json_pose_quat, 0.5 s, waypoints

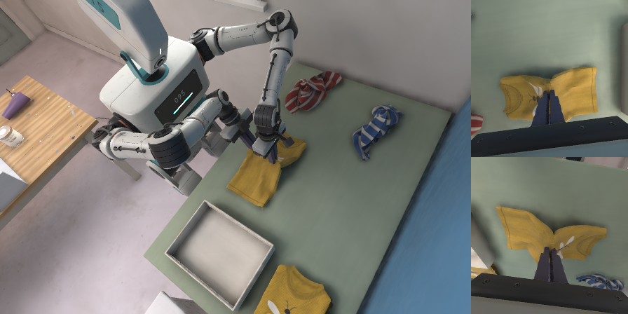R 375 65 98, 50 0 -87, 1 100 0, 5. L 440 65 94, 0 0 -100, -1 -100 0, 5. Base. Camera 770 -321 1004, -43 30 -85, 80 57 -20
{"right": {"position": [0.375, 0.065, 0.098], "rotation": [0.260, 0.003, 0.966, 0.000], "gripper": 0.005}, "left": {"position": [0.440, 0.065, 0.094], "rotation": [0.001, 1.000, -0.003, 0.001], "gripper": 0.005}, "base": [0.000, 0.000, 0.000]}

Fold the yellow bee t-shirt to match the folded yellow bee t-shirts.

{"right": {"position": [0.376, 0.065, 0.083], "gripper": 0.020}, "left": {"position": [0.440, 0.065, 0.079], "gripper": 0.020}}
